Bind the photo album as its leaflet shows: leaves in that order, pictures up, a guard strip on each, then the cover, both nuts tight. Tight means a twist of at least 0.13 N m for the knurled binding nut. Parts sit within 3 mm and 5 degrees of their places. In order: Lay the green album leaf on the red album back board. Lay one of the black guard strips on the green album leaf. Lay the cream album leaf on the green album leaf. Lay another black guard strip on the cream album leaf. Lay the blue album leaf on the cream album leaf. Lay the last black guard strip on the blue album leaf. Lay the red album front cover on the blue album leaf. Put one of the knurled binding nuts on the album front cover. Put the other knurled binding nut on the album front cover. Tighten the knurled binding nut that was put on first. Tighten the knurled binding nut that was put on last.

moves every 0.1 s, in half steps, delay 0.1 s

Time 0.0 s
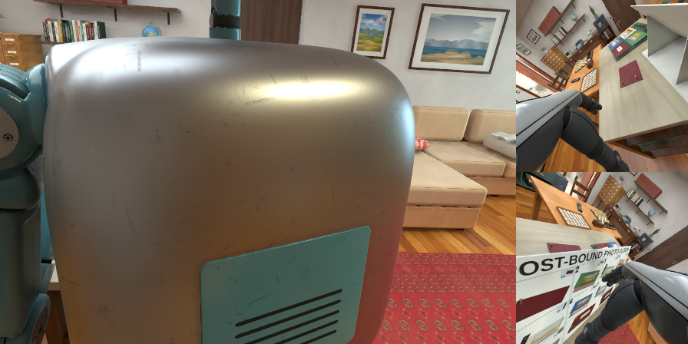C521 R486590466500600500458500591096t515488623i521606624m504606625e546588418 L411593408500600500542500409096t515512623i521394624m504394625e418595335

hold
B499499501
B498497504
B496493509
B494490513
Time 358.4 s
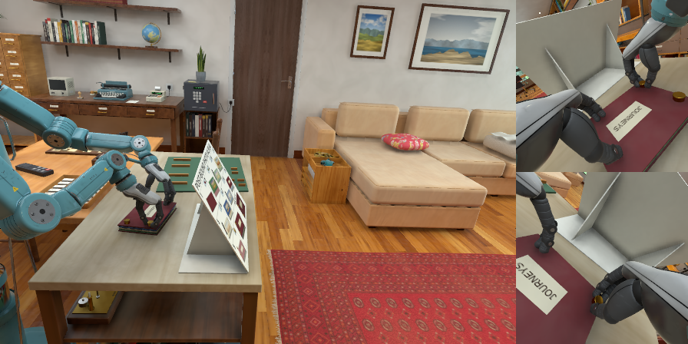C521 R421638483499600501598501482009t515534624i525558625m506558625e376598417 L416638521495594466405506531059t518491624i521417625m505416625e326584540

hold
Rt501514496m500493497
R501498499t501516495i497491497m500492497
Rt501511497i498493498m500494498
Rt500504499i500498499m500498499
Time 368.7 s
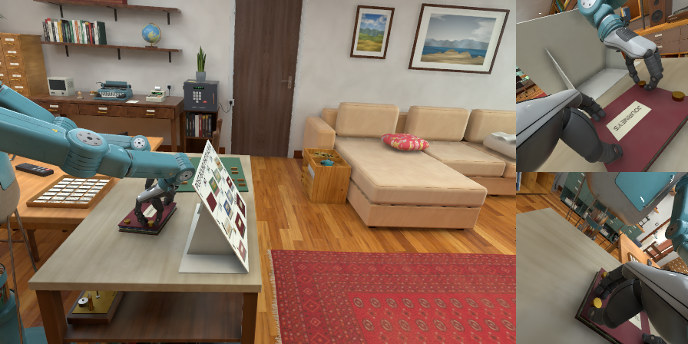C521 R421637483499600500402499518026t516526624i524567626m507567625e399566437 L416638521495594466405506531059t518490624i521417625m505416625e326584540

R501502501499500499500
R501502501
Rt499503501i500495500m500496500
Rt499504501i500494500m500495500
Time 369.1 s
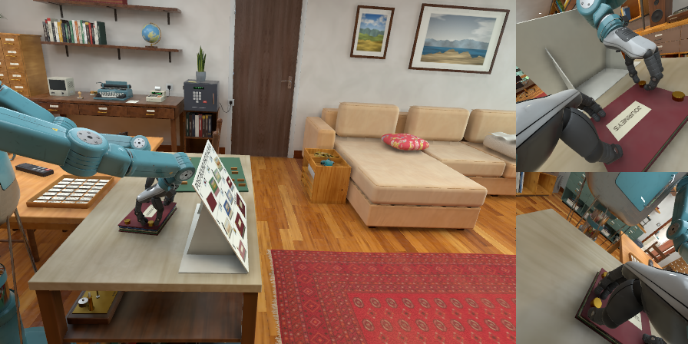C521 R421637483500600500402500518026t516526624i524567626m507567625e399566437 L416638521495594466405506531059t518490624i521417625m505416625e326584540

R501504501t500505500i500494500m500495500
Rt500506500i499494500m500495500
Rt500504500i499494500m500495500
R501500501t500500499i500494500m500494500
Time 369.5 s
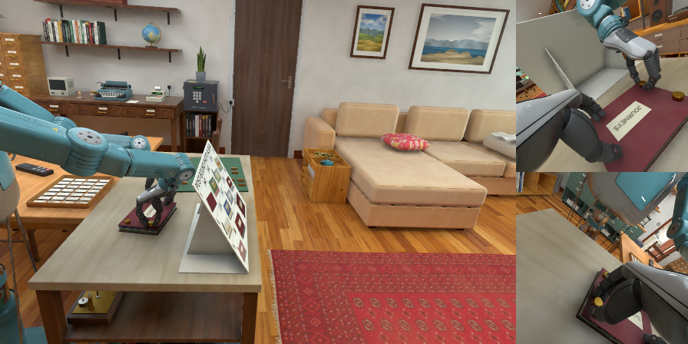C521 R421638483500600500402500518014t515531625i524559626m507561626e399566438 L416638521495594466405506531059t518490624i521417625m505416625e326584540

Rt500504499i500498499m499498499
Rt501512497i499496498m499496498
R503502500500510500500t502519494i498493497m499494496
R501502501500542500500t502520493i498491496m500492496
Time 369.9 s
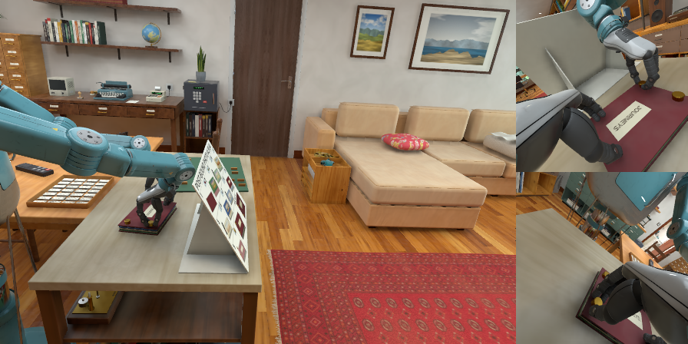C521 R421638483500600500402500518012t515532625i524558626m506559626e399566438 L416638521495594466405506531059t518490624i521417625m505416625e326584540

R501500501500572500500t502520493i498490496m500491496e525522385
R500498500501592499500
R500498500500604500500t502518494
R501498501501608501500
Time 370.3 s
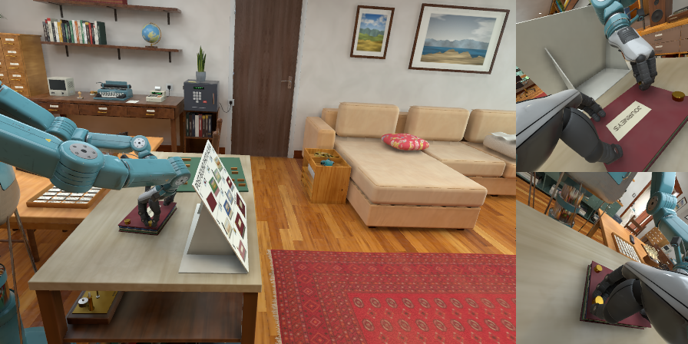C521 R421638483501600499419501559009t515534624i524557625m507559625e403570418 L416638521495594466405506531059t518490624i521417625m505416625e326584540

R501498501503604500500e493504401
R501498501501596499500
R500498500501588499500e487504441
R500498500503584500500
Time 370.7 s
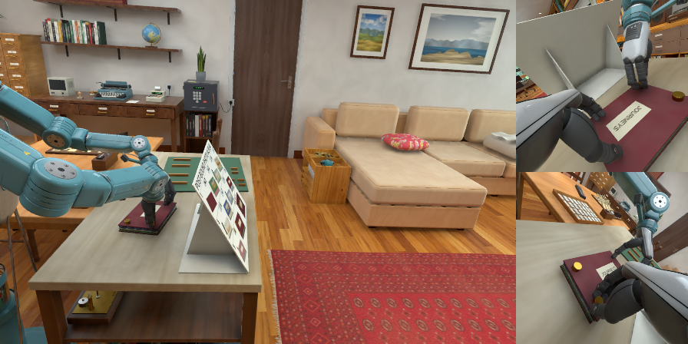C521 R421638483501600498489502599009t515534624i524557625m507559625e401572395 L416638521495594466405506531059t518490624i521417625m505416625e326584540

R501498501503584500500
R501498501500588500500
R501498501500592500500
R504498502501600499500
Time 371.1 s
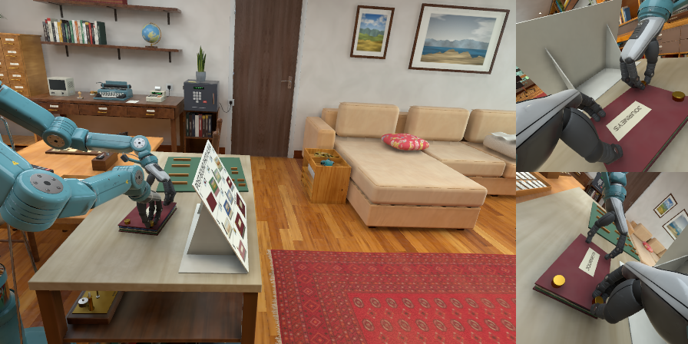C521 R421638483500600499541501591009t514534624i524557625m507560626e397577392 L416638521495594466405506531059t518490624i521417625m505416625e326584540

R504498502500610497500
R503498500499616499500
R503498500499616499500
R504498499499616499500e464534606
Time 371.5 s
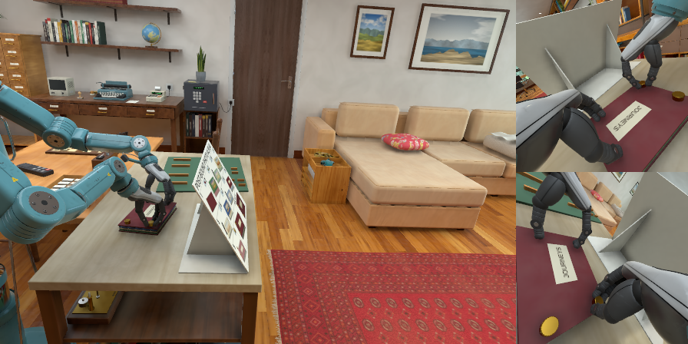C521 R421638483499600501593500538009t514534624i524557625m507559626e388589401 L416638521495594466405506531059t518490624i521417625m505416625e326584540

R501498499497612500500
R501496499496574498500
R499498499496530498500
hold
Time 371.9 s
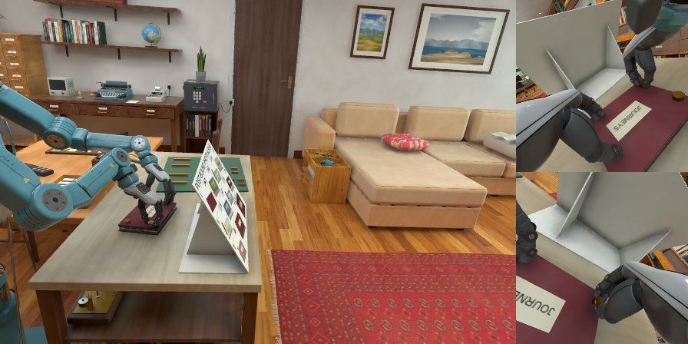C521 R421638484500600501594500467009t515534624i524557625m507559625e381594420 L416638521495594466405506531059t518490624i521417625m505416625e326584540

hold
hold
R501498499t502510497i499495498m499495497
Rt500501500i500499500m500499500
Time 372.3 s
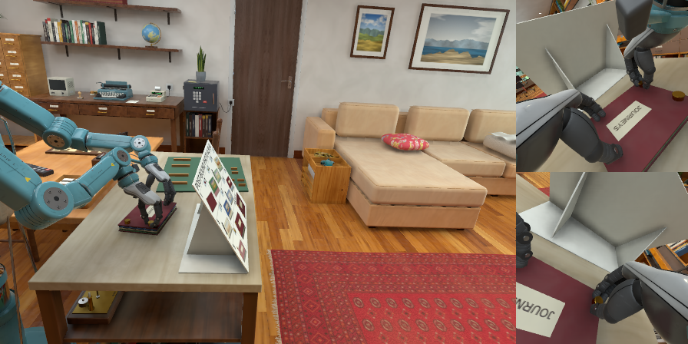C521 R421638483500600500593499464009t515534624i525557625m507559625e381594421 L416638521495594466405506531059t518490624i521417625m505416625e326584540

Rt500499500i500501500m500501500
Rt500499500i500501500m500502500
Rt500499499i499502499m500502499
Rt500499500i499502500m500503500
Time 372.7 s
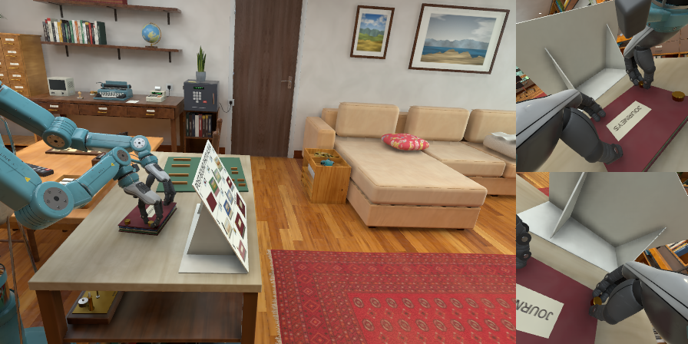C521 R421638483501600500593499464015t515531625i525559626m507561626e381594421 L416638521495594466405506531059t518490624i521417625m505416625e326584540

Rt500494500i500508500m500507500
Rt500494500i500509500
Rt500497500i500505500
Rm500501500
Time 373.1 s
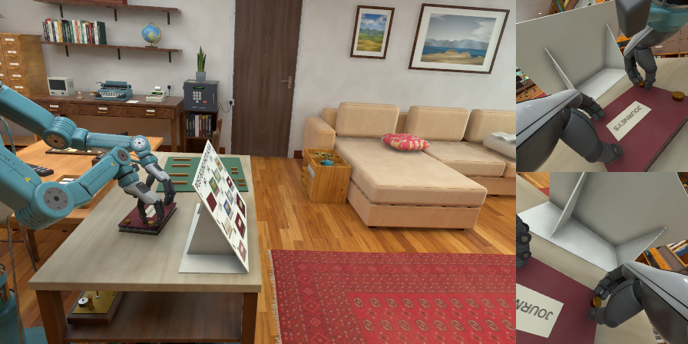C521 R421638483500600500593499464027t515525625i524567625m507567625e381594421 L416638521495594466405506531059t518490624i521417625m505416625e326584540

R501500501501494501500t500501500
R501500501501484501500
R500502500500462500500
R501502499500426500500e527486426
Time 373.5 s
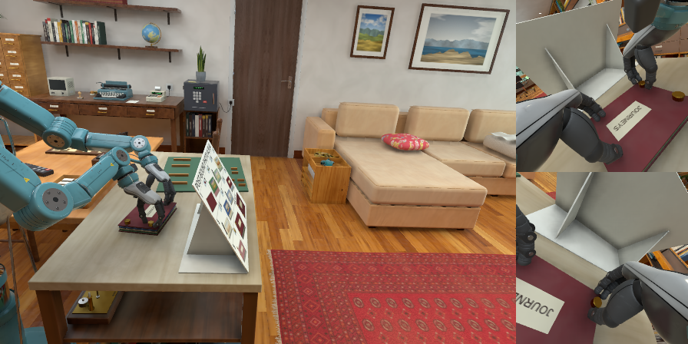C521 R421638483500600500597500478027t515526625i524567625m507568625e382594417 L416638521495594466405506531059t518490624i521417625m505416625e326584540

R501502499500400500500
R501500499500390500500
R500500500501390501500
R501500501500390503500e544440430
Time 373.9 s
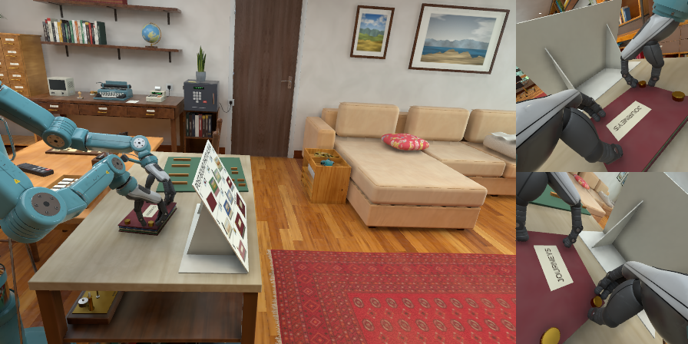C521 R421638483501600499591500542027t515526625i524567625m507568625e388590402 L416638521495594466405506531059t518490624i521417625m505416625e326584540

R501500501500392503500
R501500501501400501500
R503500500503408503500e543438491
R504498499501416501500
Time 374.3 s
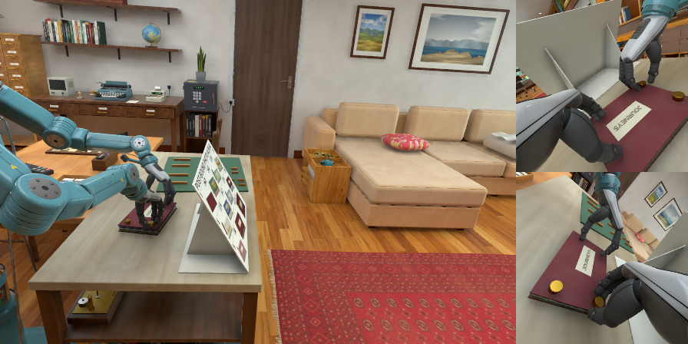C521 R420638483500600499538501593027t515526625i524567625m507568625e396578392 L416638521495594466405506531059t518490624i521417625m505416625e326584540

R506498500501420501500
R504500502501420501500
R504498502501414501500
R503498503501406501500
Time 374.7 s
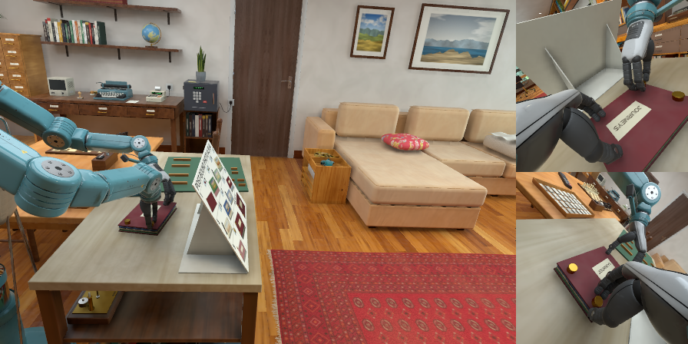C521 R421638483501600499480501598027t515526625i524567625m507568625e402570396 L416638521495594466405506531059t518490624i521417625m505416625e326584540

R501498504501398501500
R500500503500394500500
R500500503500398500500
R500500503497406500500
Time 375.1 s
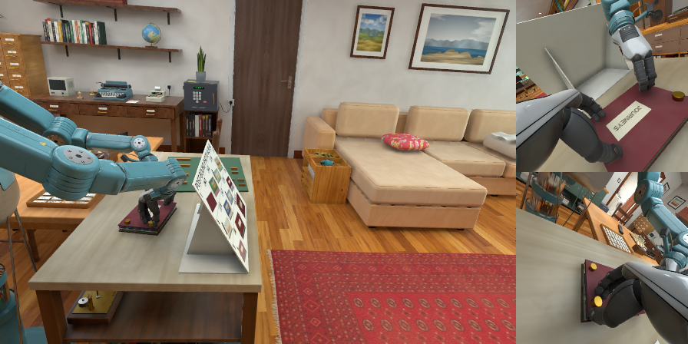C521 R421638483500600501419500559027t515526625i524567625m507568625e403570414 L416638521495594466405506531059t518490624i521417625m505416625e326584540

R500500500497422500500
R500500500497456500500
hold
hold
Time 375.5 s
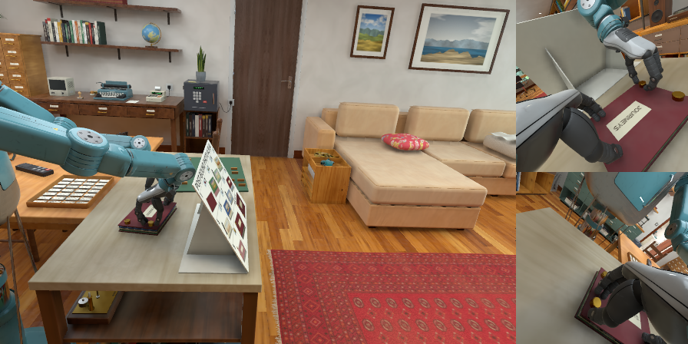C521 R421638483499600501402499519027t515526625i524567625m507568625e399566437 L416638521495594466405506531059t518490624i521417625m505416625e326584540

R503500500499500499500
hold
R501502499t500505500i500496500m500496500
Rt500506500i500495500m500495500
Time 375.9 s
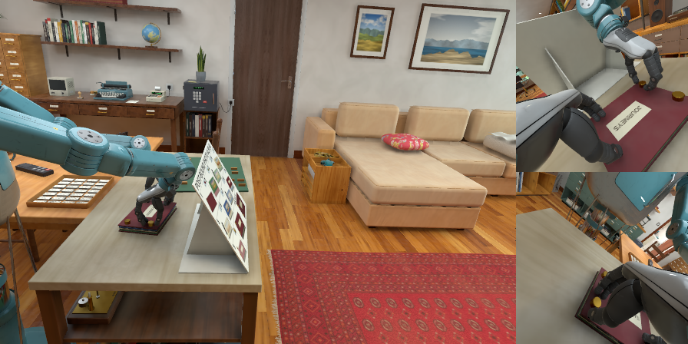C521 R421637483500600500402500519026t515526625i524567625m507568625e399565437 L416638521495594466405506531059t518490624i521417625m505416625e326584540

Ri499494500m500495500
Rt500505500i499494500m500495500
Rt500500499i500494500m500495500
R500502500i500494500m500495500
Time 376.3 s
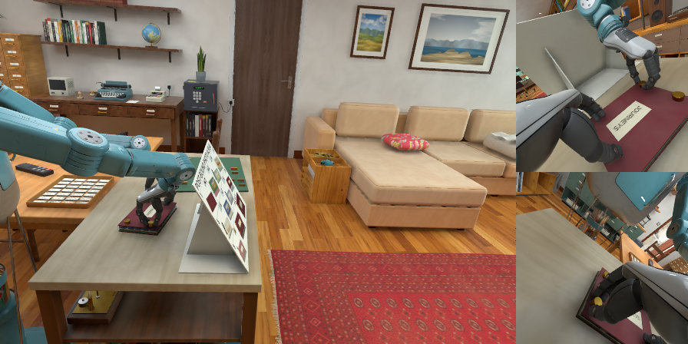C521 R421638483500600500402500519014t515531625i524560626m507561626e399566437 L416638521495594466405506531059t518490624i521417625m505416625e326584540

Rt500504499i500499499m500499499
Rt501513497i499497498m500497498
R503502500500510500500t502519495i498494498m499494497
R503502500500542500500t502520493i498492497m499492496
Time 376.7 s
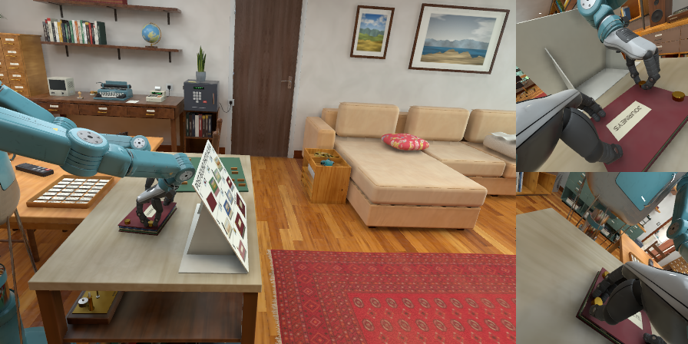C521 R421638483500600500402500519012t515532624i524558625m507560625e399566437 L416638521495594466405506531059t518490624i521417625m505416625e326584540

R501502501500572500500t502519494e525518391
R500500500500592500500i499491496m500491496
R500500500500604500500
R501500501503606500500
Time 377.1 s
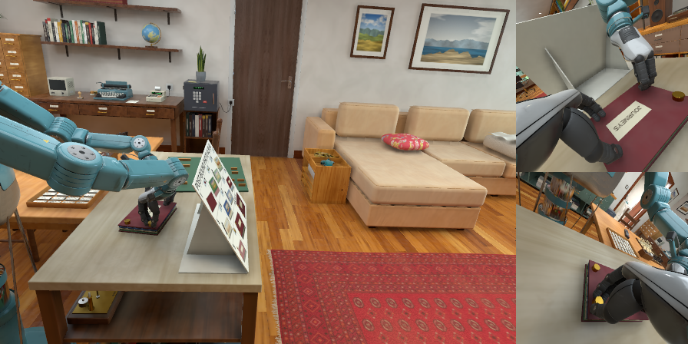C521 R421638483501600498433502574010t515534624i524557625m506560625e404570411 L416638521495594466405506531059t518490624i521417625m505416625e326584540

R503498500503600500500e494498405
R503498500503594500500
R500500500503588500500e488504443
R499500501503584500500e472536458
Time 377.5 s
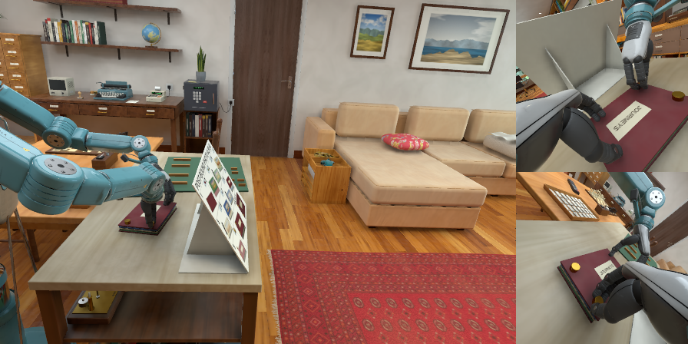C521 R421638483500600499488501599009t515535624i525558625m507560625e403570397 L416638521495594466405506531059t518490624i521417625m505416625e326584539

R501498501500586500500e459556473
R501498501499592499500
R504498502500596497500
R504498502500604497500
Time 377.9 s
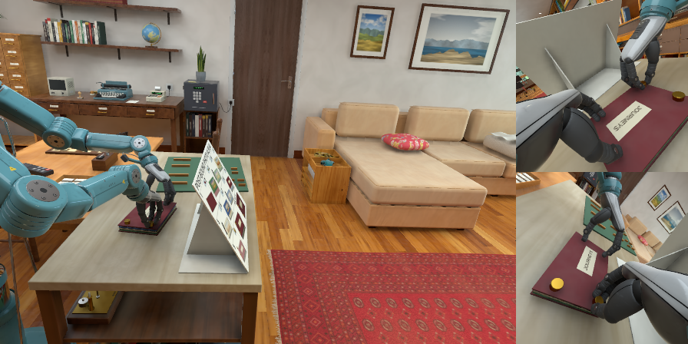C521 R420638483499600499549501587009t514535624i525557625m507561625e396579391 L416638521495594466405506531059t518490624i521417625m505416625e326584540

R504498502500612497500
R506498500500616497500
R504498499499616499500
R504498499497616497500e462530607
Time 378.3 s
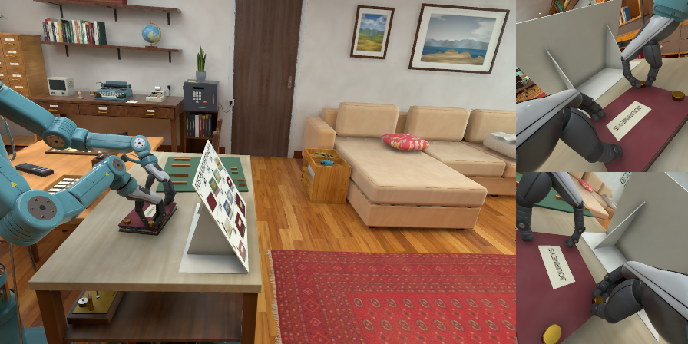C521 R421638483499600501599501516009t515535624i525558625m507560625e384594406 L416638521495594466405506531059t518490624i521417625m505416625e326584540

R503498500497608497500
R501498499497568497500
R500498497499526499500
Rt503517494i497491497
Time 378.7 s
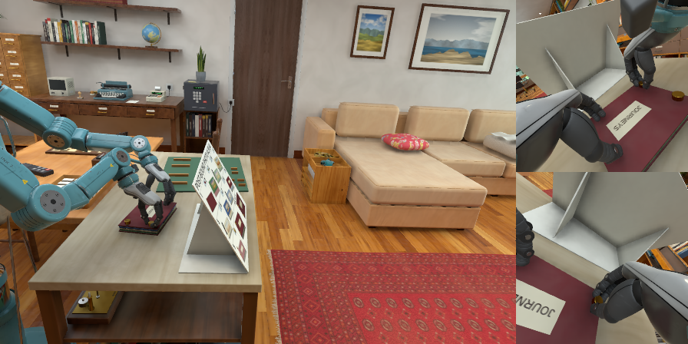C521 R421638483500600500594500465009t515535624i525558625m507560625e379596421 L416638521495594466405506531059t518490624i521417625m505416625e326584540

hold
hold
Rt501509497i499495498m500496498
Rt499500500i501500500m500501500
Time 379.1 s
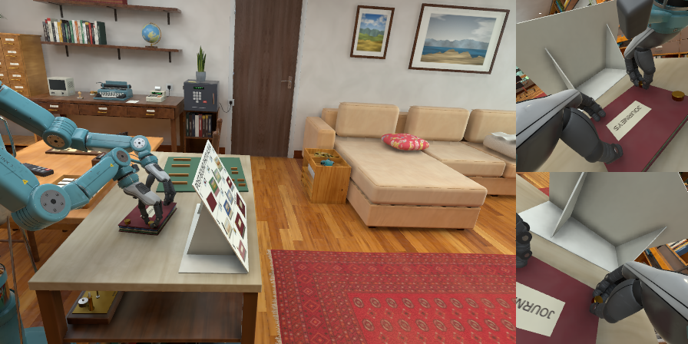C521 R421638483500600500593500464010t517534624i525558625m507559625e379596421 L416638521495594466405506531059t518490624i521417625m505416625e326584540

R501496499t499499500i500501500
Rt499499500i500501500m500502500
Rt500499500i500502500m500502500
Rt500499500i500502500m500503500
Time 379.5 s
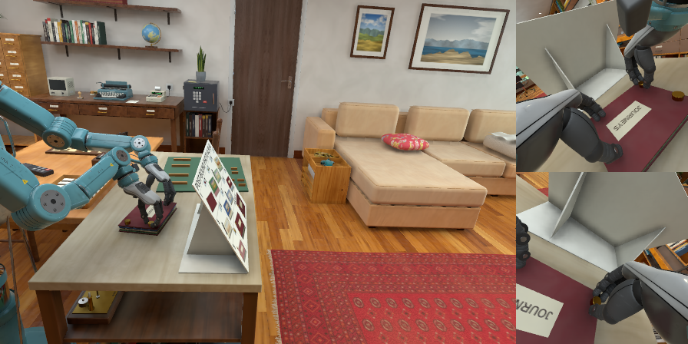C521 R421638483501600500593500464015t516531625i525561626m507562625e379596421 L416638521495594466405506531059t518490624i521417625m505416625e326584540

Rt499495500i499507500m500506500
Rt499494499i499506500
Rt499496500
R501502501t500499500
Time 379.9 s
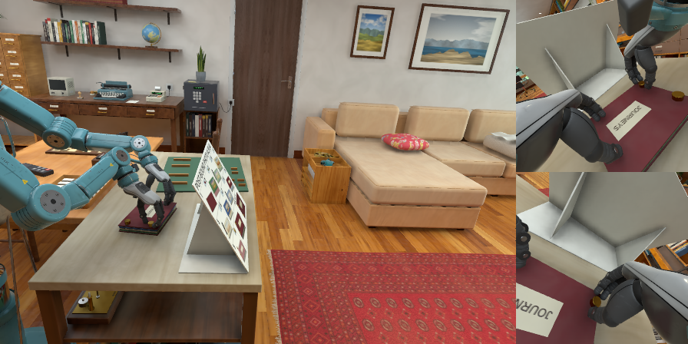C521 R421638483500600500594500465026t515526624i524567626m507567625e379596421 L416638521495594466405506531059t518490624i521417625m505416625e326584540

R501502501499494501500
R501502501499484501500
R501500501500458500500
R500502500501422501500
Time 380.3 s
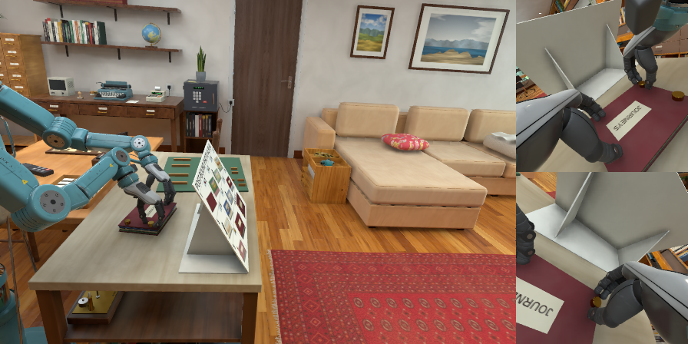C521 R421638483500600499596500473027t515526625i524567626m507568625e380595420 L416638521495594466405506531059t518490624i521417625m505416625e326584540

R501502499501398501500e536476400
R500500500500390500500
R501500501501390501500
R500500500501390501500
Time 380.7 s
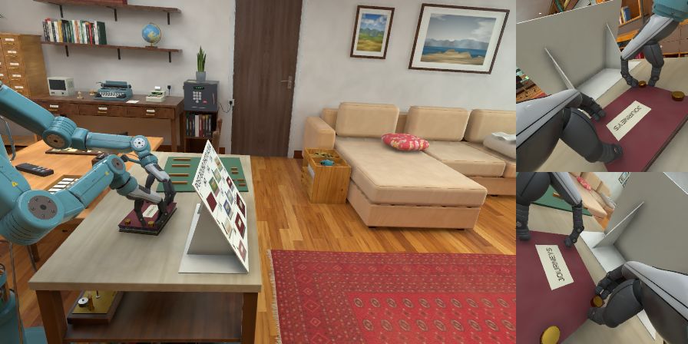C521 R421638483501600499590500543027t515526625i524567626m507568625e386591402 L416638521495594466405506531059t518490624i521417625m505416625e326584540

R500500500501392501500e549436447
R500500500501400501500
R503498500501406504500
R506498500501412504500
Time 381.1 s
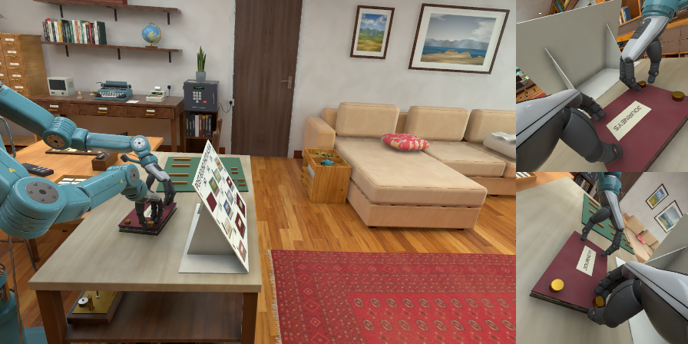C521 R420638483501600499536501593027t515526625i524567626m507568625e395579391 L416638521495594466405506531059t518490624i521417625m505416625e326584540

R507498502501418501500
R504500502501416501500
R503500503501410501500
R501498504501404501500
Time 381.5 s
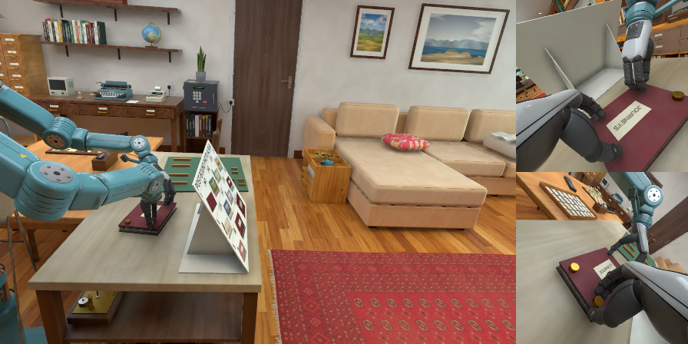C521 R421638483500600499467501594027t515526625i524567626m507568625e402573400 L416638521495594466405506531059t518490624i521417625m505416625e326584540

R500498503501396501500
R500500503500392500500
R500500503500398500500
R501500501499408499500
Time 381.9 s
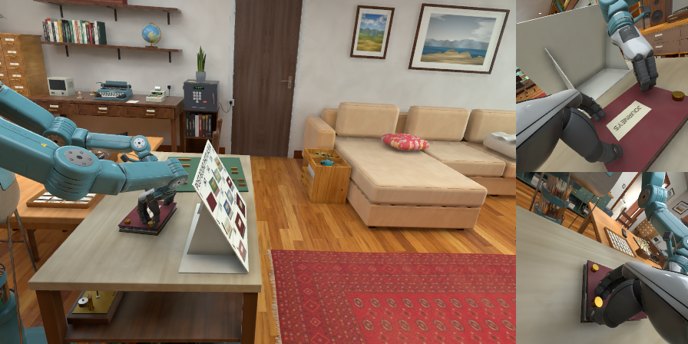C521 R421638483500600501416500554027t515526625i524567626m507568625e403571417 L416638521495594466405506531059t518490624i521417625m505416625e326584540

R500500500497434500500
R500500500497468500500
hold
hold
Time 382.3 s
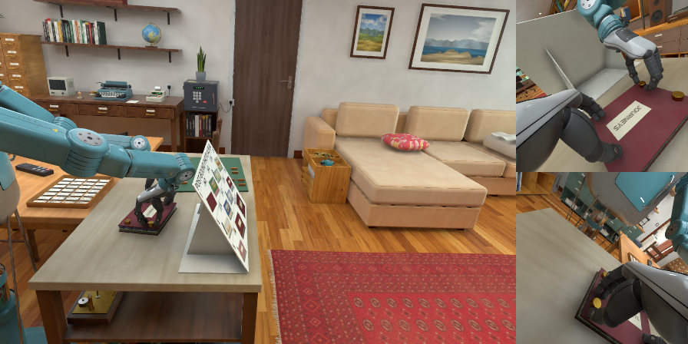C521 R421638483500600501402499518027t515526625i524567626m507568625e399566437 L416638521495594466405506531059t518490624i521417625m505416625e326584540

hold
Rt500504500i499496500m500496500
R503502500t500506500i499494500m500495500
Ri500494500m500495500
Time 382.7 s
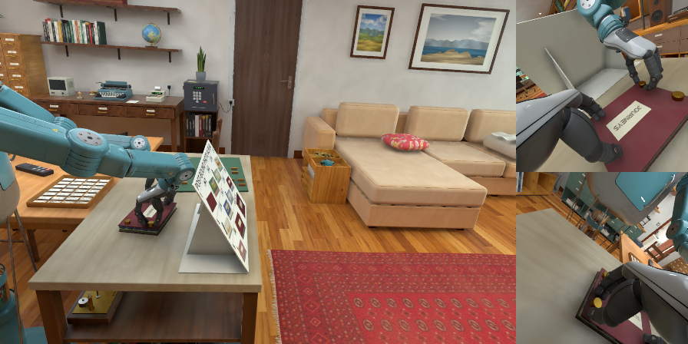C521 R421638483500600500402500519023t516528625i524565626m507566625e399566437 L416638521495594466405506531059t518490624i521417625m505416625e326584540

R501502501t500505500i500494500m500495500
Rt499500500i500494500m500495500
Rt500499500i500494500m500495500
Rt500503499i500498499m500499499
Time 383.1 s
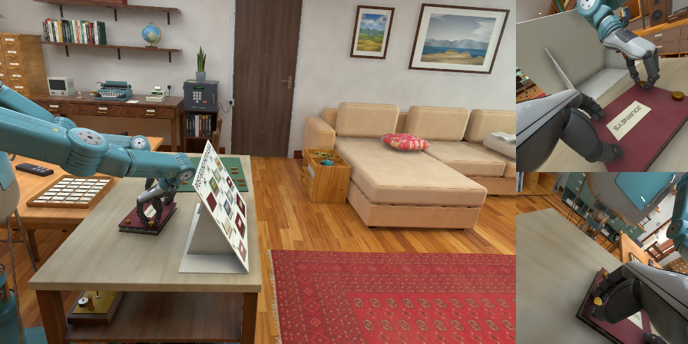C521 R421638483500600500402500519014t515530625i524558626m507559626e399566438 L416638521495594466405506531059t518490624i521417625m505416625e326584540

R503502500500504500500t501511497i499497498m499497498
R503502500500534500500t501518495i498494497m499495497e517510444
R501502501500566500500t502521493i498491496m499492496
R500500500500586500500t502519494
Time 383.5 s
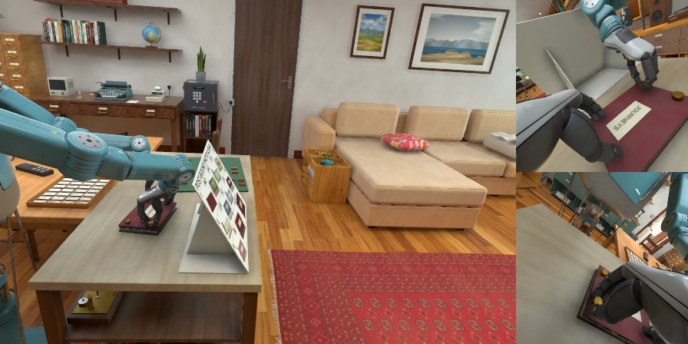C521 R421638483501600499406501534011t515533624i524559625m506559625e400567433 L416638521495594466405506531059t518490624i521417625m505416625e326584540

R500500500500600500500t502518494i498490497
R500500500501606501500e500514375
R500500500503602500500
R500500500501594499500
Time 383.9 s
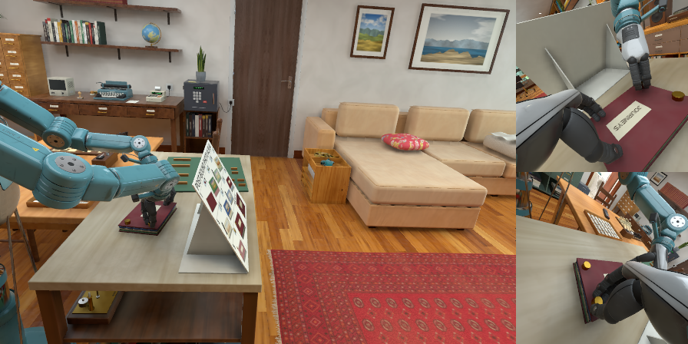C521 R421638483500600499452501587010t515534624i524558626m506559625e403572407 L416638521495594466405506531059t518490624i521417625m505416625e326584540

R500500500501588501500e482514438
R501500501501586501500e472530455
R501502501501586499500
R501502501500590497500
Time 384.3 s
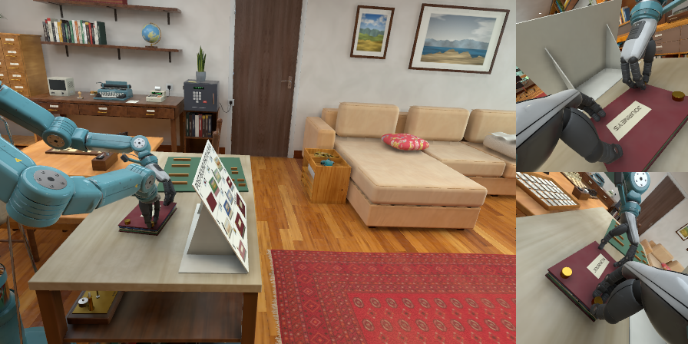C521 R421638483499600499521501598010t514534624i524558626m506559625e398576392 L416638521495594466405506531059t518490624i521417625m505416625e326584540

R501500501500594497500
R501500501501602499500
R504500502501610499500
R504500502499614499500
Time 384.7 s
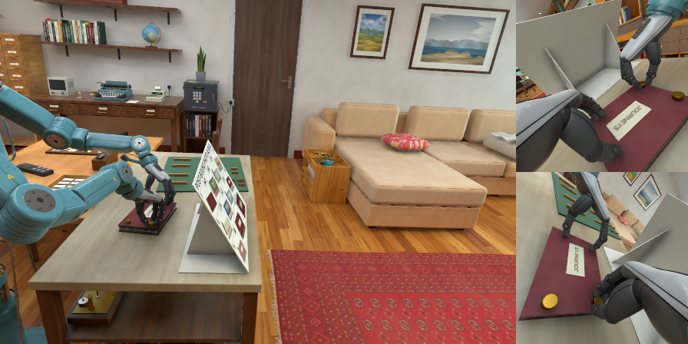C521 R421638483499600501581500559010t514534624i524558626m506559625e389587396 L416638521495594466405506531059t518490624i521417625m505416625e326584540

R503500500497616497500
R503500500497616497500e461536606
R503500500497614500500
R503500500497584500500
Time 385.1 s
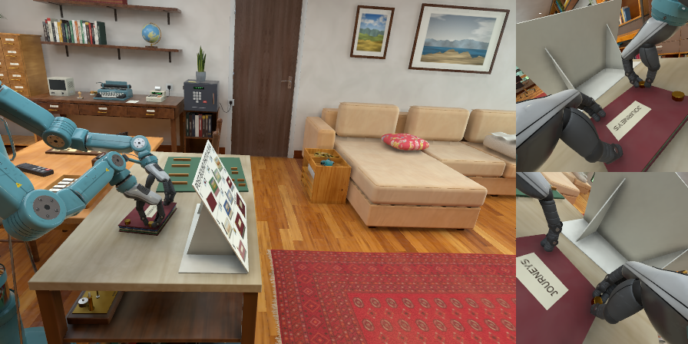C521 R421638483500600501600500491010t514534624i524558626m506559625e382595410 L416638521495594466405506531059t518490624i521417625m505416625e326584540

R500500500496540498500t504517494i498489496m500493497
hold
hold
hold
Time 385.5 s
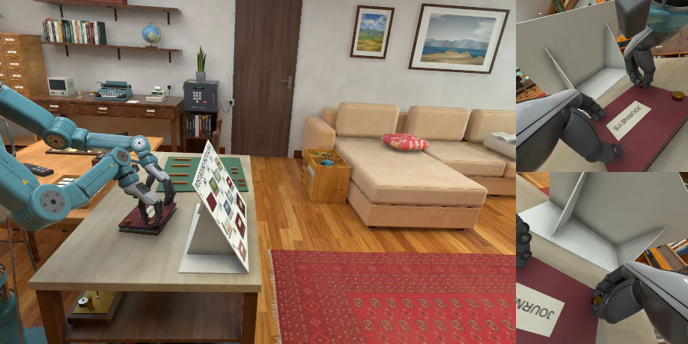C521 R421638483500600500593500464010t515534624i525558626m506559625e379596421 L416638521495594466405506531059t518490624i521417625m505416625e326584540

Rt502511496i498493497m500495498
Rt500503499i499498499m500499499
R501498499t500499500i500501500m500501500
Rt500499500i500501500m500502500
Rt500499500i500502500m500502500
Rt500498500i500502500m500503500
R501502501t500494500i500509500m500506501
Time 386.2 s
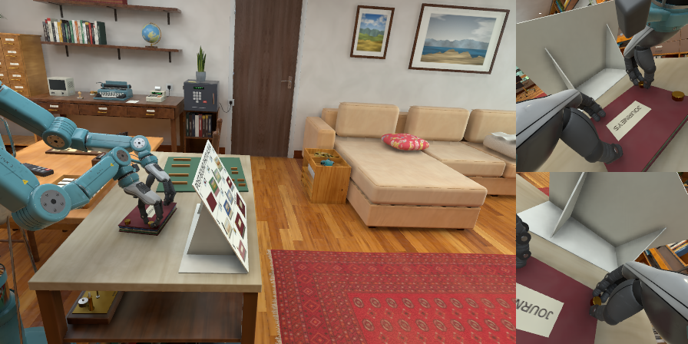C521 R421638483500600500593500464015t515531624i525561626m506561625e379596421 L416638521495594466405506531059t518490624i521417625m505416625e326584540

Ri499507500
Rt500497500
Ri499500500
R500500500500496500500m501501500
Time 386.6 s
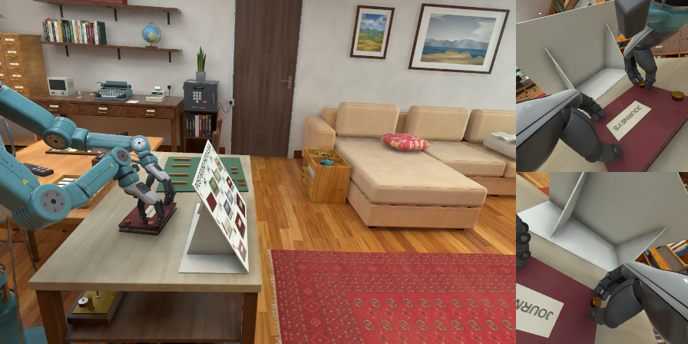C521 R421638483500600500593500464026t515526624i524568626m506566625e379596422 L416638521495594466405506531059t518490624i521417625m505416625e326584540

R500500500500486500500
R501502501500468500500
R501502501501434501500e524490432
R501502499501404501500
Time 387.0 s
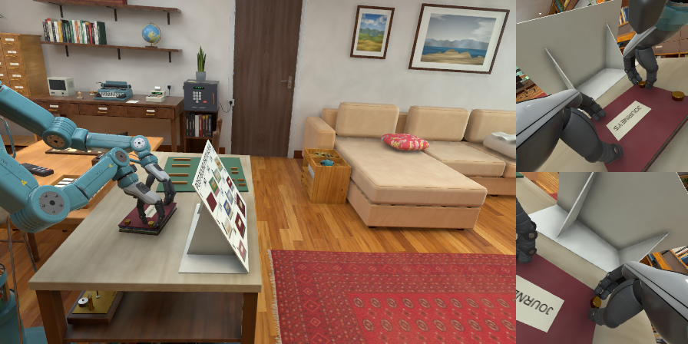C521 R421638483501600500597499475027t515526624i524567626m507567626e380596418 L416638521495594466405506531059t518490624i521417625m505416625e326584540

R501500499500390500500
R500500500500388500500
R501500501501388501500e546444423
R500500500500392503500
